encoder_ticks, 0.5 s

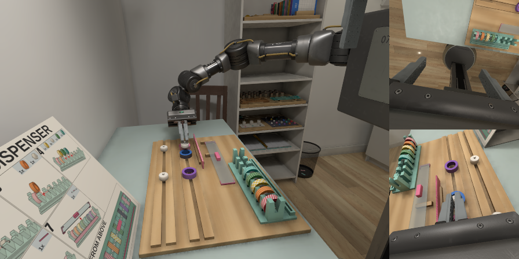R joints 90 42 -119 65 -26 60 -134, 614 -271 79, -6 82 -57, 100 8 0, 5. L joints 157 25 -117 123 -60 53 -172, 365 174 391, 0 0 -100, 0 -100 0, 110. Torso joints 704. Camera 607 422 389, -4 -93 -37, -100 6 -4
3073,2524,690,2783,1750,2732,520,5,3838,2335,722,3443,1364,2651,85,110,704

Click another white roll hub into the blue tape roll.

3050,2513,707,2797,1761,2700,529,0,3838,2335,722,3444,1364,2651,85,110,704
